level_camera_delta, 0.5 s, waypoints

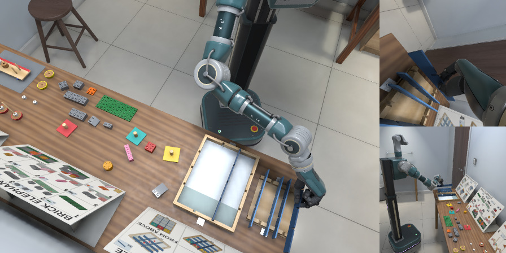R 380 821 167, -23 82 -52, 91 -1 -41, 0, tips 15 39 124, 24 52 125, 6 54 125, -9 40 57, -21 40 52. Base. Camera 901, 3 89 46, 100 -3 0

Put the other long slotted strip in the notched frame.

R470496512500501499500t502517493i498490496m499493496r499503498l500502498
